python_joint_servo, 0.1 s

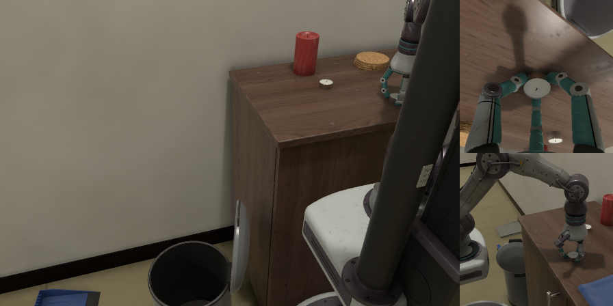R joints 33 33 84 62 -123, 402 -222 814, 1 -1 -100, 0 100 -1, 34, tips 0 -22 124, 21 12 124, -22 12 124. Torso joints 435. Camera -349 445 1297, 78 -21 -59, -27 -96 -2
arm.servo_j([0.576, 0.581, 1.460, 1.090, -2.146])
arm.gripper.move(0.034)
arm.move_thumb(0.000, -0.022, 0.124)
arm.move_index(0.021, 0.012, 0.124)
arm.move_middle(-0.022, 0.012, 0.124)
torso.move(0.435)

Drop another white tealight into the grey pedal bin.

arm.gripper.move(0.018)
arm.move_thumb(0.000, -0.010, 0.118)
arm.move_index(0.006, 0.003, 0.116)
arm.move_middle(-0.007, 0.004, 0.117)
